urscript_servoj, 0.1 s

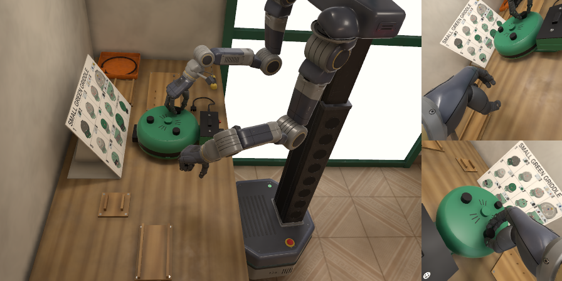R joints -26 5 13 95 5 -63 -9, 470 -86 125, 0 0 -100, 94 35 0, 20, tips 15 28 124, 24 62 126, 6 64 126, -10 42 56, -22 42 51. L joints 23 15 5 92 34 -93 -67, 456 279 163, 0 0 -100, -72 70 0, 41, tips 15 -19 125, 24 -74 125, 6 -75 125, -10 -40 66, -21 -39 59. Torso joints 742. Base. Camera 612 1087 1092, -17 -70 -69, -98 17 8
servoj([-0.4493, 0.0794, 0.2291, 1.6659, 0.0797, -1.1037, -0.1517]) # right
rq_move(201) # right
set_thumb([0.015, 0.028, 0.124]) # right
set_index([0.024, 0.062, 0.126]) # right
set_middle([0.006, 0.064, 0.126]) # right
set_ring([-0.010, 0.042, 0.056]) # right
set_little([-0.022, 0.042, 0.051]) # right
servoj([0.4088, 0.2624, 0.0889, 1.5970, 0.5900, -1.6228, -1.1650]) # left
rq_move(147) # left
set_thumb([0.015, -0.019, 0.125]) # left
set_index([0.024, -0.074, 0.125]) # left
set_middle([0.006, -0.075, 0.125]) # left
set_ring([-0.010, -0.040, 0.066]) # left
set_little([-0.021, -0.039, 0.059]) # left
set_torso([0.742])
set_base([0.000, 0.000, 0.0000])

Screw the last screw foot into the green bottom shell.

servoj([-0.5463, 0.0793, 0.1697, 1.6649, -0.2709, -1.1502, 0.4264]) # right
rq_move(240) # right
set_thumb([0.017, 0.038, 0.122]) # right
set_index([0.022, 0.055, 0.124]) # right
set_middle([0.006, 0.058, 0.123]) # right
set_little([-0.022, 0.041, 0.052]) # right
servoj([0.4091, 0.2612, 0.0892, 1.5986, 0.5903, -1.6230, -1.1655]) # left
rq_move(146) # left
set_thumb([0.015, -0.019, 0.124]) # left
set_index([0.024, -0.075, 0.125]) # left
set_middle([0.006, -0.074, 0.126]) # left
set_little([-0.021, -0.039, 0.060]) # left
set_base([0.000, 0.000, -0.0001])
